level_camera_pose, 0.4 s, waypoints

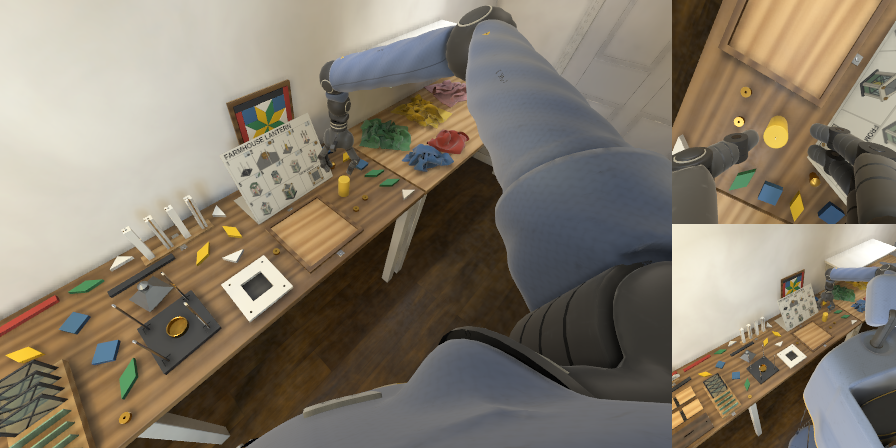R 10 722 884, 1 100 -1, -94 1 34, 65, tips 0 -44 176, 15 43 178, -15 43 178. Base. Camera 884, 0 77 63, 100 0 0
R503681471501600499406501534065t500500500i500500500m500500500 B500500500

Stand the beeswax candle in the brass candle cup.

R509687479501600500408501540065t500499500i500501500m500501500
